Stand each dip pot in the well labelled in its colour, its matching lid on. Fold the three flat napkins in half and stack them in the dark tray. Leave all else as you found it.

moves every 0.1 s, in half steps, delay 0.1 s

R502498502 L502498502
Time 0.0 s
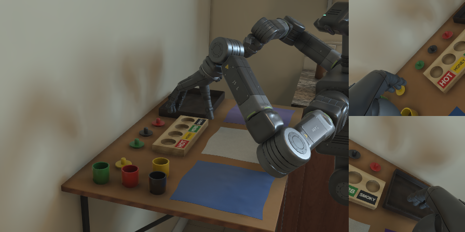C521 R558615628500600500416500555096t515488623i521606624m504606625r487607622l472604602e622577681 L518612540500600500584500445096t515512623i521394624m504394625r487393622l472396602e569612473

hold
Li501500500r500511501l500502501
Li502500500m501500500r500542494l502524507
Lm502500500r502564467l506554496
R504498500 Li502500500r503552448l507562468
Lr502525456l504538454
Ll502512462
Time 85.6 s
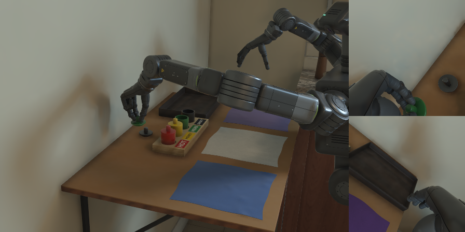C521 R588614683500600500406500535096t515488623i521606624m504606625r487607622l472604602e674595713 L477630583500600500577500436009t515467624i523443625m506444626r490457556l478458551e547584508

L581484556
L587494559
L587498561t500490497i499505498m500506497
L587496559t500489497
L587498559t500488497i499506498m500507497
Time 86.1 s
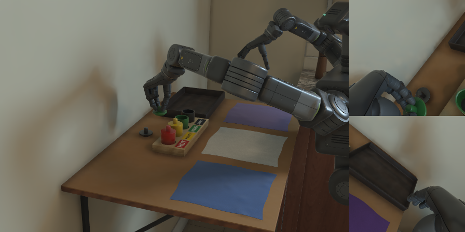C521 R588614683500600500406500535096t515488623i521606624m504606625r487607622l472604602e674595713 L497629597500600500577500436009t515467624i523443625m507444625r490457556l478458551e549577510

L585498560
L577506552i499505498
L558520539e497490524
L537532522
L517534509
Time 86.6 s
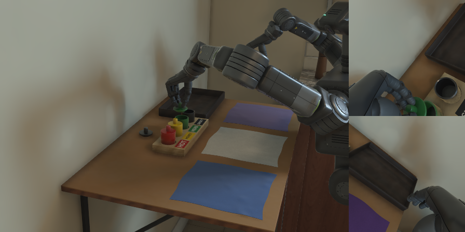C521 R588614683500600500406500535096t515488623i521606624m504606625r487607622l472604602e674596713 L512632608500600500577500436009t515467624i523443625m507444626r490457556l478458551e550573516

L506524502
L502512500
hold
hold
hold
hold
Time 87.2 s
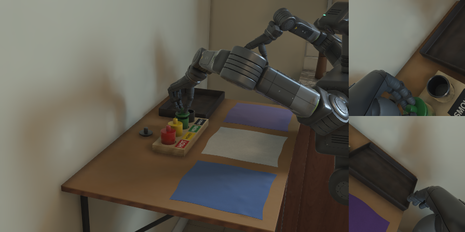C521 R588614683500600500406500535096t515488623i521606624m504606625r487607622l472604602e674596713 L513636609500600500577500436009t515467624i523443625m507444626r490457556l478458551e549573516

hold
L500498496
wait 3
L500502498
L500506498
L500508498
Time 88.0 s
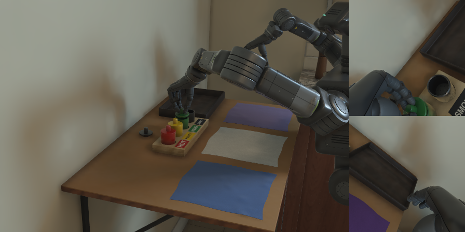C521 R588614683500600500406500535096t515488623i521606624m504606625r487607622l472604602e674596713 L512636608500600500577500436009t515467624i523443625m507444626r490457556l478458551e549574516

L500508498
L502508498
L502508500t501488496m499508496
L502508500
L502508500
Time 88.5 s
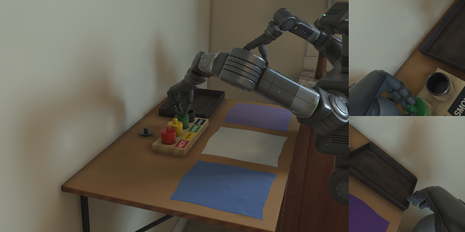C521 R588614683500600500406500535096t515488623i521606624m504606625r487607622l472604602e674596713 L512639608500600500577500436008t516467624i523443625m507444625r490457556l478458551e548574516

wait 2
Lt500491497i500503499m499505497
Lt500497499i500501499m500502499
L502502498t500501500i500499500m500499500
Lt500501500i500498500m500498500
Lt500502500i500498500m500498500
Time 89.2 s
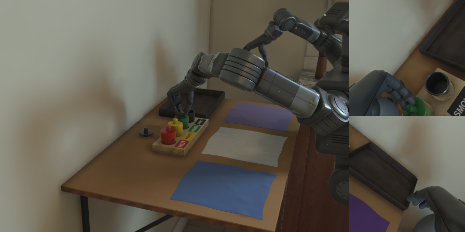C521 R588614683500600500406500535096t515488623i521606624m504606625r487607622l472604602e674596713 L512639608500600500577500436011t516469624i524442625m506444625r490457556l478458551e548574517

Lt500502500i500497500m500497500
Lt500506500i500494500m500493500r500501501l500501501
Lt500511500i500490500m500488500r500501502
Lt500512500r500502506l500501504
Lt499510500r500501504
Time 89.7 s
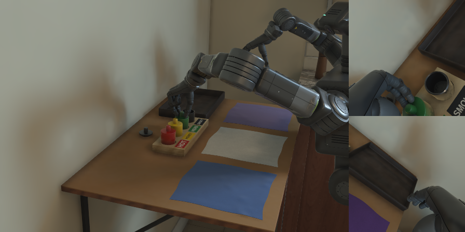C521 R588614683500600500406500535096t515488623i521606624m504606625r487607622l472604602e674596713 L512640608500600500577500436027t515476624i524434625m506434625r490458557l478459552e548574517

Lt500501500i500497501m500497501r500502506l501501506
Lt500496500r500501505
Li500498501m500498501l501501504
Ll500500502
Lr500500501
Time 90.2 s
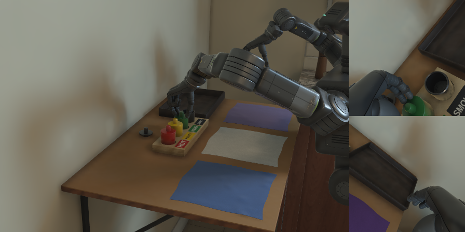C521 R588614683500600500406500535096t515488623i521606624m504606625r487607622l472604602e674596713 L512639608500600500577500436033t515477624i524430626m506430625r490460565l479461559e548574516

Li500499500
hold
hold
L502486500
L500472500i500501500m500499500
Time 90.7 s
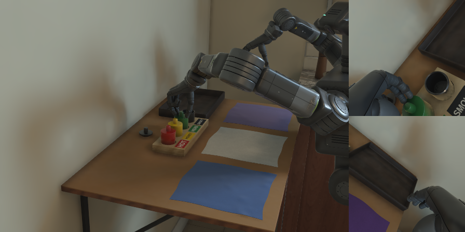C521 R588614683500600500406500535096t515488623i521606624m504606625r487607622l472604602e674596713 L512639608500600500577499436033t515477624i524429626m506429626r490460566l478461559e548574516

L496448498
L488438497m500501500
L460448494m500501500
L430468494
L407490491
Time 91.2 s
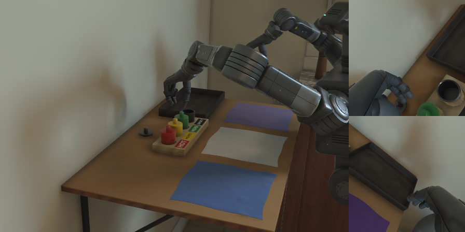C521 R588614683500600500406500535096t515488623i521606624m504606625r487607622l472604602e674596713 L505629607500600500577500436032t515477624i524430626m506430626r490460566l478461559e549573517

L399498491
L399506489
L407516489
L429542492
L456568494
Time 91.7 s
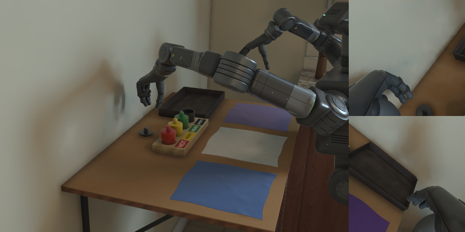C521 R588614683500600500406500535096t515488623i521606624m504606625r487607622l472604602e674596713 L483632605501600500576499436032t515477624i524430626m506430626r490460566l478461559e544579524

L480578497
L494570496
L502552498e490526499
L502536498
L502518500
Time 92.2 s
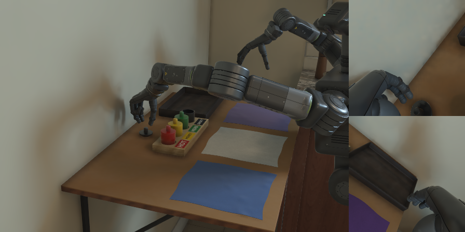C521 R588614683500600500406500535096t515488623i521606624m504606625r487607622l472604602e674596713 L480647605500600500577499436032t515477624i524430626m506430626r490460566l478461559e541586524

hold
hold
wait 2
L502508500
L504518500
L504524500
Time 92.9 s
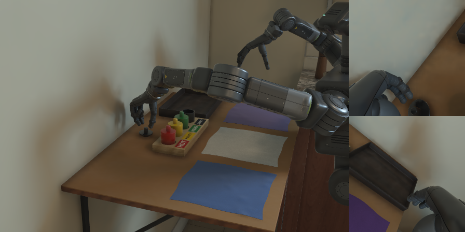C521 R588614683500600500406500535096t515488623i521606624m504606625r487607622l472604602e674596713 L480649605500600500577500436032t515477624i524430626m506430626r490460566l478461559e541587524

L502522500
hold
L502504500
hold
hold
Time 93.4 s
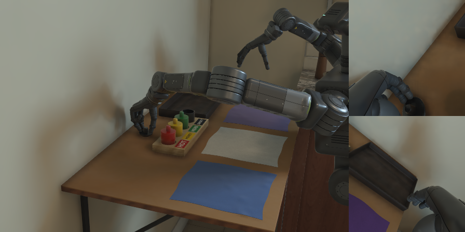C521 R588614683500600500406500535096t515488623i521606624m504606625r487607622l472604602e674596713 L480653605500600500577500436032t515477624i524430626m506430626r490460566l478461559e540588525

hold
Lt500498501i500504500m500503500
Lt500496501i500506500m500506500
Lt500496500i500506500
Lt500494500i500506500m500506500
Lt500494500i500506500m500506500
Li500506500m500506500
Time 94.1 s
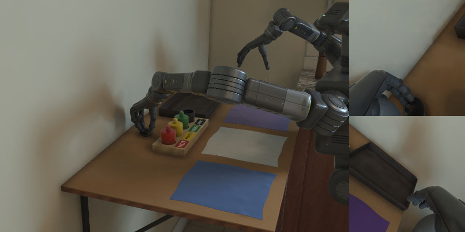C521 R588614683500600500406500535096t515488623i521606624m504606625r487607622l472604602e674596713 L480653605500600500577500436020t516472625i524437626m506437626r490460566l478461559e540588525

Lt499495500i500506500m500506500
Lt499494500i500506500m500506500
Lt500498499i500507499m500501499
Lt500496499i500502499m500502499
Lt501491497i499503498m500504497r500500499
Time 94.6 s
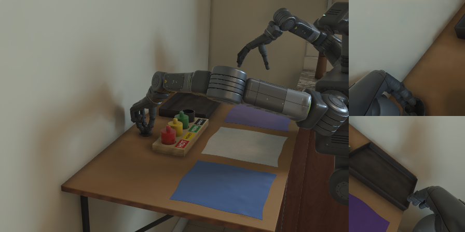C521 R588614683500600500406500535096t515488623i521606624m504606625r487607622l472604602e674596713 L480653605500600500577500436010t515468625i524445626m506442626r490460566l478461559e540588525

Lt501486496i499504498m500507497r500500497l501500497
Lt501488497m500506498
Lr500500497
Lr500500497l501500498
Ll500500498
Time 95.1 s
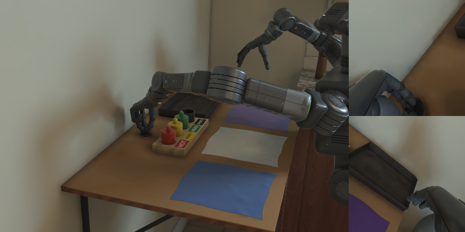C521 R588614683500600500406500535096t515488623i521606624m504606625r487607622l472604602e674596713 L480653605500600500577500436008t515466625i524445625m507442626r490460562l479461557e540588525

Li498505498m499507497r500500497l500500498
Lr500500497l500500498
L502492498t501488496l500499498
L502480498r500499498l500499498
L502462500l500499498
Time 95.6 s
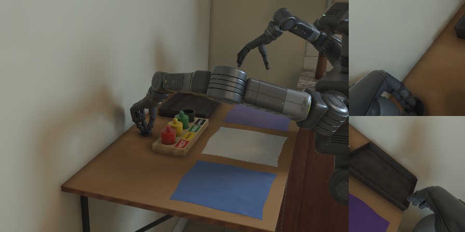C521 R588614683500600500406500535096t515488623i521606624m504606625r487607622l472604602e674596713 L480653605500600500577500436008t515466625i524444625m506442626r491460559l479460553e540587525

L502444500r499499498
L502432500
L502426500
L508426502r500498499l500499499
L518428507
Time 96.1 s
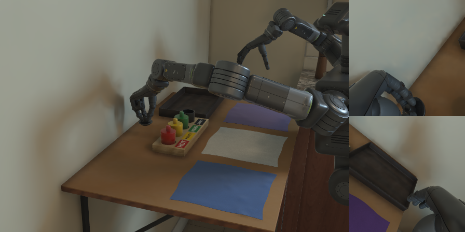C521 R588614683500600500406500535096t515488623i521606624m504606625r487607622l472604602e674596713 L480639605500600500577500436008t515466625i524444625m506442626r490459557l478459551e542582524

L537436516
L562456529
L580478538
L590492543
L591496545
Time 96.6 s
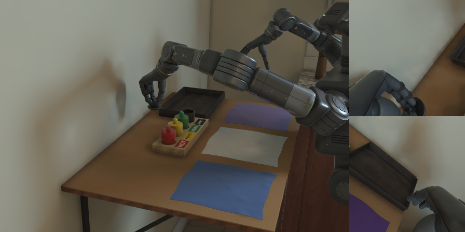C521 R588614683500600500406500535096t515488623i521606624m504606625r487607622l472604602e674596713 L492629611500600500577500436008t515466625i524444625m506442626r490457556l478458551e546574525

L592498543t502487496i499506498m499508496e511476515
L590498543t502486496e501492516
L590498541e497500518
L576508536e491510521
L555522525i498507498e491512517
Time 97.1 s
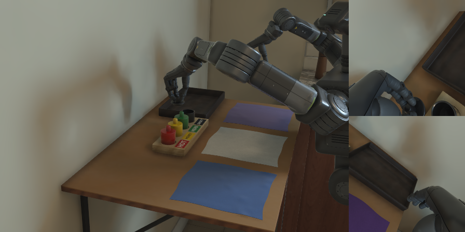C521 R588614683500600500406500535096t515488623i521606624m504606625r487607622l472604602e674596713 L513629622500600500577500436007t516466625i524444625m506443625r490457556l478458551e547572529

L533532514e491514513
L514532505
L504524500
Lt499490497i499505498m500505498
L502502498
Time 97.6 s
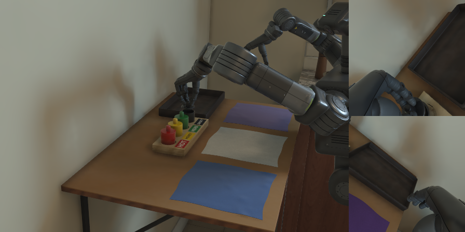C521 R588614683500600500406500535096t515488623i521606624m504606625r487607622l472604602e674596713 L519636625500600500577500436007t516466625i524445626m505443625r490457556l478458551e545574531

hold
hold
L502502498
L502504498
L502508496
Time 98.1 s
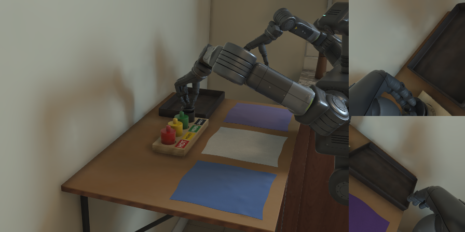C521 R588614683500600500406500535096t515488623i521606624m504606625r487607622l472604602e674596713 L519636625500600500577500436008t515466625i524445626m506443626r490457556l478458551e545574531

L502508498
L502508498
L502508498
L502508498
L502508498
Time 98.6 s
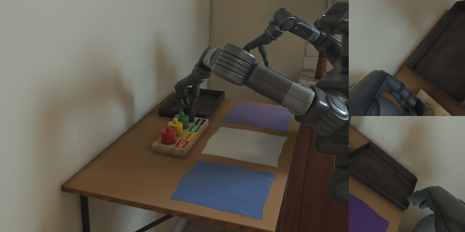C521 R588614683500600500406500535096t515488623i521606624m504606625r487607622l472604602e674596713 L519639625500600500577500436008t515466625i524445626m506443626r490457556l478458551e545575531

hold
L502502498
Lt499489496m500506497
Lt500487496i499506498m500507497
Lt500486496
Lt500493498i499503499m500504499
Lt500501500i500499500m500500501
Lm500499500
Lt500502500i500498500m500498500
Lt500502500i500497500m500497500
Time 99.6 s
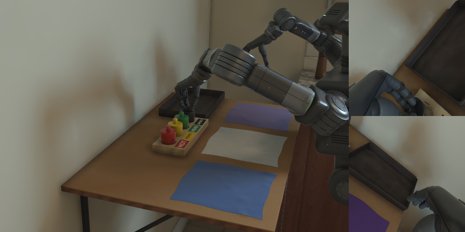C521 R588614683500600500406500535096t515488623i521606624m504606625r487607622l472604602e674596713 L519639625500600500577500436010t515468625i524444626m506441626r490457556l478458551e545575531

Lt500503500i500497500m500497500
Lt500509500i501488500m500491500r500500503l500501503
Lt500514500i500487500m500485500r500501504
Lt500514499i499485499m501485499r500502507l501502506
Lt500507500i499490500m501489499l500501504
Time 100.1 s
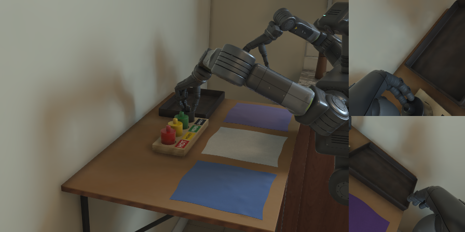C521 R588614683500600500406500535096t515488623i521606624m504606625r487607622l472604602e674596713 L519639625500600500577500436036t515480624i524430625m506428625r490458560l478460554e545575531

Lt500499500i499493500m501494499r500499504l500500503
Lt500496500i500500501m500501500r500500502l500500502
Lt500496500i500503500m500505501r500500502
Li500505500m500506501r500501502
Ll501500501
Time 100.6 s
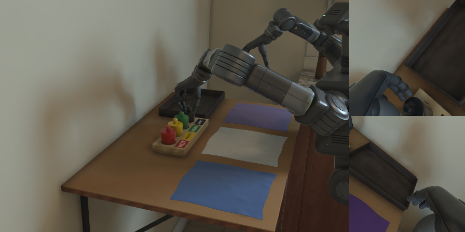C521 R588614683500600500406500535096t515488623i521606624m504606625r487607622l472604602e674596713 L519640625500600500577500436036t515478624i523427625m506427625r490459565l478460558e545575531

hold
Lt500497500l501501501
Lt500493499i500503500m500503499r500500498l500500499
Lt499500500i501500500m500501500r500501500l500500501
Lt500501500i500499500l500500501
Lr500500501
hold
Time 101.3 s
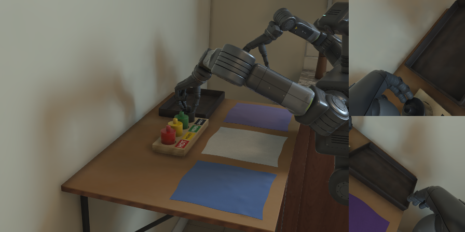C521 R588614683500600500406500535096t515488623i521606624m504606625r487607622l472604602e674596713 L519640625500600500577500436033t515477624i524429625m506429625r490460566l479461560e545575531

hold
L502486498t500501500
L502470498i500499500m499500500
L506446498m500499500
L514436493m500499500
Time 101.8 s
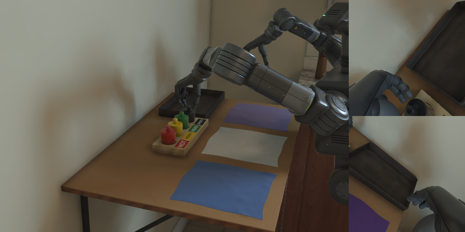C521 R588614683500600500406500535096t515488623i521606624m504606625r487607622l472604602e674596713 L519635625500600500577500436035t515478624i523428625m506428625r490460566l479461560e546573530

L531438486
L545452482
L545470482e511488479
L535482484
L520492491
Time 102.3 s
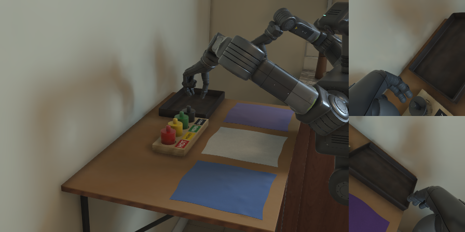C521 R588614683500600500406500535096t515488623i521606624m504606625r487607622l472604602e674596713 L527625621500600500577500436035t515478624i523428625m506428625r490460566l479461560e549569526

hold
hold
hold
R502496498 L502496498
R504486496e496498500 L502486498e512476501
R504470496e492492498 L504470498e526446503
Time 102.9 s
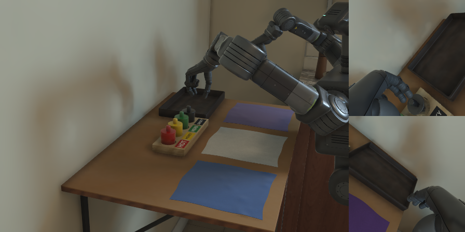C521 R588614683500600500406500535096t515488623i521606624m504606625r487607622l472604602e674596713 L528624621501600500577499436035t515478624i523428625m506428625r490460566l479461560e550568526

R504454496e490482497 L504452498502500502500e536422504
R504442498e488474495 L504440498e538416506
R504444500e492468492 L502442498e530424506
R500446498502500500500e494464492 L500446498e522434507
R500452500e498464494 L500454498e512446505
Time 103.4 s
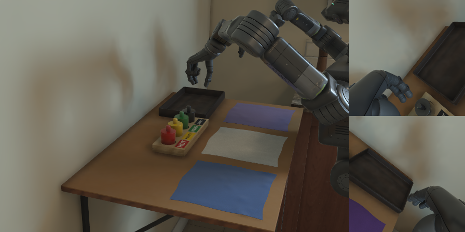C521 R589601683500600500406500535096t515488623i521606624m504606625r487607622l472604602e671589712 L529612621500600501577501436035t515478624i523428625m506428625r490460566l479461560e558550527

R500452498e498464494 L500454498e506454502
R500456498e500464494 L500456498e502458502
R500454498e498462494 L500454498e502458502
R500454500e498464494 L500454498e500460502
R500456500e498464496 L500456500e498460502
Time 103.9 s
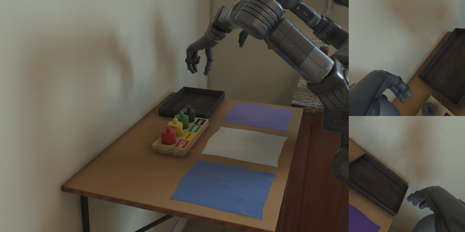C521 R589591683500600500406500535096t515488623i521606624m504606625r487607622l472604602e671580710 L528601621500600500577500436035t515478624i523428625m506428625r490460566l479461560e559539527

R500466500498500500500e502468496 L500468500e496462504
R500482498e502482498 L500482500500500500500
Re498496498
L502500498
hold
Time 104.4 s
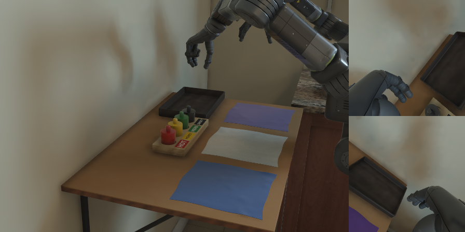C521 R588587683500600499406500535096t515488623i521606624m504606625r487607622l472604602e671577710 L528598621500600500577500436035t515478624i523428625m506428625r490460566l479461560e558534528

hold
hold
B493497508
B481490523
L506496496500500500500 B468481539
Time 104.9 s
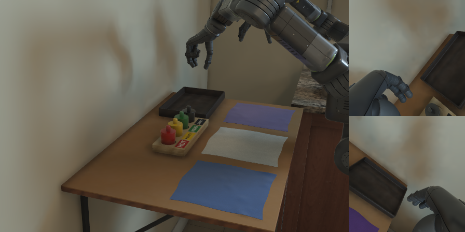C521 R587587681501600499405501532096t515488623i521606624m504606625r487607622l472604602e671577710 L529598618501600500578500438035t515478624i523428625m506428625r490460566l479461560e563534525

L516490495 B460477547
B459477548
B467482538
B482490521
hold
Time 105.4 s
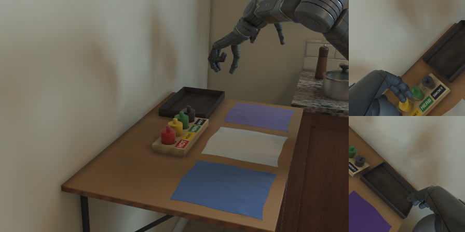C521 R599586669499600500402499518096t515488623i521606624m504606625r487607622l472604602e672577710 L550596598499600500586501449035t515478624i523428625m506428625r490460566l479461560e592534511

hold
hold
hold
hold
hold
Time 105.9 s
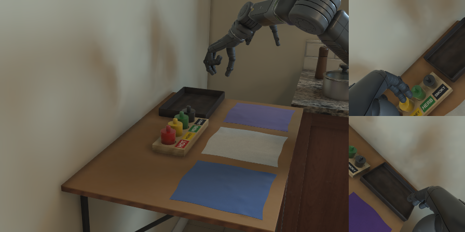C521 R594587670500600500402500519096t515488623i521606624m504606625r487607622l472604602e672577710 L545597599500600500586500449036t515478624i523428625m506428625r490460566l479461560e591534511

hold
hold
hold
hold
hold
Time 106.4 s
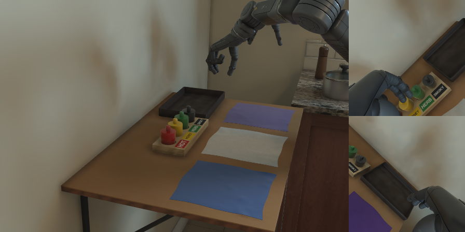C521 R595587670500600499402500519096t515488623i521606624m504606625r487607622l472604602e672577710 L546598599500600500586500449036t515478624i523428625m506428625r490460566l479461560e591534512

hold
Rr500497501
Ri501500500m501500500r500476499l501488505
Ri502500500m502500500r501442481l505457504
Rr502440455l507437481
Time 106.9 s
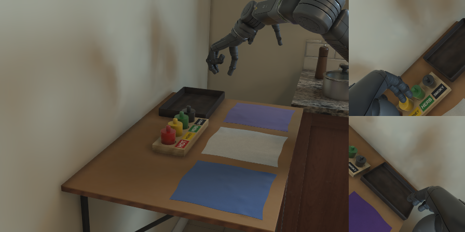C521 R595587670500600500402500519096t515488623i522605624m505606625r487578620l473588608e672577710 L546597599500600500586500449036t515478624i523428625m506428625r490460566l479461560e591534512

Ri502500500r502461450l505449456
Rl503477458
Rr501499488
Rl500502493
R502502500t500503501i500498501m500497500r501501496l500501495
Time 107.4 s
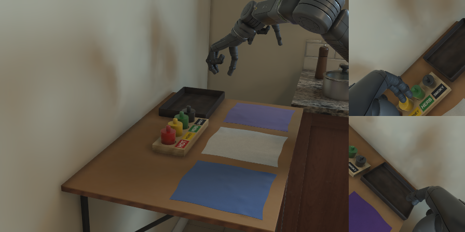C521 R595587670500600500402500519096t515488623i524605624m506606625r490540570l479538563e672577710 L546597599500600500586500449036t515478624i523428625m506428625r490460566l479461560e591534512

R506510504t500505501i500495501
R510524507t500501500i500497501m500499500r500500497
R517540513t500504501i500495500m500496500
R521556519500502500500t500508500i500492500m500491500
R527570525t500514501i500488500m500488500
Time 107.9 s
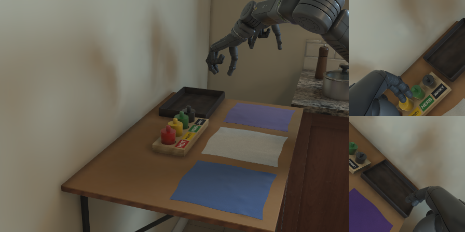C521 R597594672500600500402500519090t515494624i524597626m506600625r490540566l478539560e677581712 L546597599500600500586500449036t515478624i523428625m506428625r490460566l479461560e591534512

R527578527500502500500t500512500i500489500m500488500
R527584527502502500500t500511500i500489500m501488500
R525586523t500511500i500489500m501488500
R521590517500502500500t500512500i500489500m500488500
R515592511t500510500i500495500m500490500
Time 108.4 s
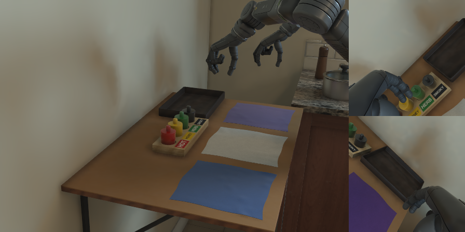C521 R603614679500600500402500520052t515513625i524579626m507581625r490540566l478539560e691589714 L546597599500600500586500449036t515478624i523428625m506428625r490460566l479461560e591534512

R508592506t500502500i500495500m500495500
R504588502t500502500m500497500
R502578498t500504499i500496499m500497499r500500499
R500564498t500500499i500499500m500499500
R500546498t500501500
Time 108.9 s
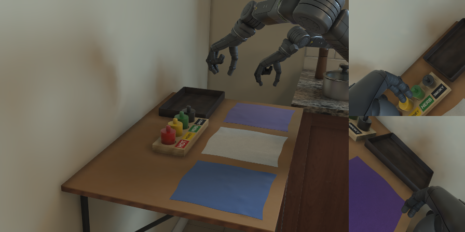C521 R604634679500600500402500521039t515519624i524574625m506574625r490540566l478539560e696595714 L546597599500600500586500449036t515478624i523428625m506428625r490460566l479461560e591534512

R502530498
R502512498
hold
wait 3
R498498498
R498498496
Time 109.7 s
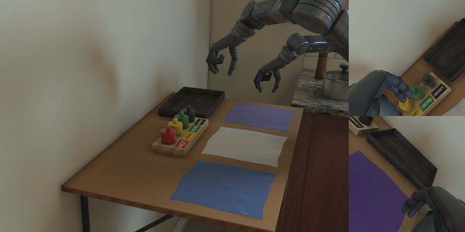C521 R604639680500600500402500521041t515519624i524574626m506574625r490540566l478539560e697596714 L546597599500600500586500449036t515478624i523428625m506428625r490460566l479461560e591534512

hold
hold
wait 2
L500496496
L497494490502498500500
L495490482504494502500
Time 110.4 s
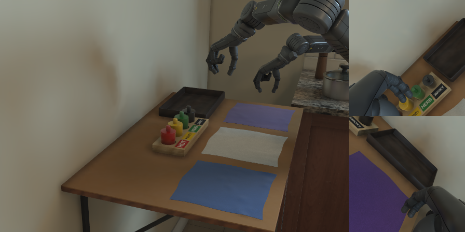C521 R604639679500600500402500521041t515519624i524574626m506574625r490540566l478539560e696596714 L546597599500600500586500449036t515478624i523428625m506428625r490460566l479461560e591534511

L495486472504490502500e515490481
R502496498 L492480466506488504500e521486477
L490476458508486504500e524484469
L489474450510484503500e526488461
L489472443510482503500e532486456
